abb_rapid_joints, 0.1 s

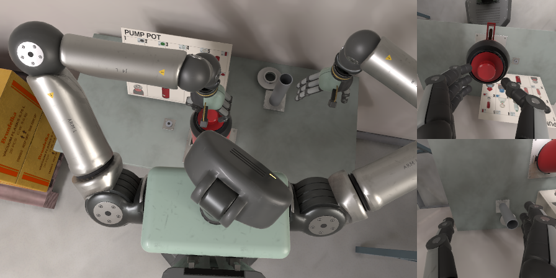R joints 143 56 -131 120 -82 26 63, 442 -333 332, 0 0 -100, 15 99 0, 126, tips 0 -72 146, 23 75 146, 0 71 148, -23 76 146. L joints 136 22 -100 127 -64 37 104, 354 24 383, 1 -7 -100, 13 99 -7, 54, tips 0 37 145, 23 -35 147, 0 -35 147, -23 -35 147. Torso joints 726. Base. Camera 0 15 1225, 30 1 -95, 5 -100 0
T_ROB_R: MoveAbsJ [143.1,56.4,-131.0,119.6,-82.2,25.7,63.2], vmax, fine, tool0;
T_ROB_R: g_MoveTo 125.6;
T_ROB_R: Set_thumb [0.0,-72.5,146.0];
T_ROB_R: Set_index [23.0,75.3,145.9];
T_ROB_R: Set_middle [0.0,70.8,147.7];
T_ROB_R: Set_ring [-23.0,75.8,146.2];
T_ROB_L: MoveAbsJ [136.1,22.2,-99.9,127.3,-64.1,36.6,103.9], vmax, fine, tool0;
T_ROB_L: g_MoveTo 53.9;
T_ROB_L: Set_thumb [0.0,36.5,144.8];
T_ROB_L: Set_index [23.0,-34.8,146.7];
T_ROB_L: Set_middle [0.0,-35.1,147.0];
T_ROB_L: Set_ring [-23.0,-35.1,146.9];
Set_torso [726.2];
Set_base [0.0,0.0,0.0];

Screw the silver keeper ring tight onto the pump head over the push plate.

T_ROB_R: g_MoveTo 126.1;
T_ROB_R: Set_thumb [0.0,-75.4,145.0];
T_ROB_R: Set_index [23.0,73.8,146.6];
T_ROB_R: Set_middle [0.0,74.3,147.0];
T_ROB_R: Set_ring [-23.0,74.9,146.6];
T_ROB_L: Set_thumb [0.0,37.3,144.8];
T_ROB_L: Set_index [23.0,-35.0,146.4];
T_ROB_L: Set_middle [0.0,-35.4,147.0];
T_ROB_L: Set_ring [-23.0,-35.8,146.6];
Set_base [-0.1,0.0,0.0];
